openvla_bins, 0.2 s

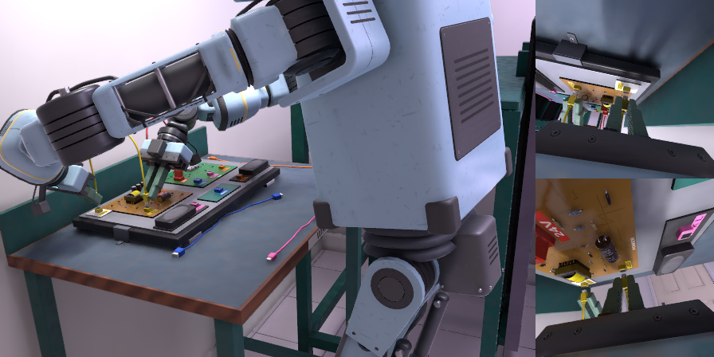R -260 33 1205, -29 88 -36, 89 11 -45, 11. L -381 42 1195, 35 44 83, -89 -12 44, 11. Base. Camera 1307, -4 -94 -32

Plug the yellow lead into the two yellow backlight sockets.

128 132 130 128 128 128 0 128 133 130 128 128 128 1 128 128 128
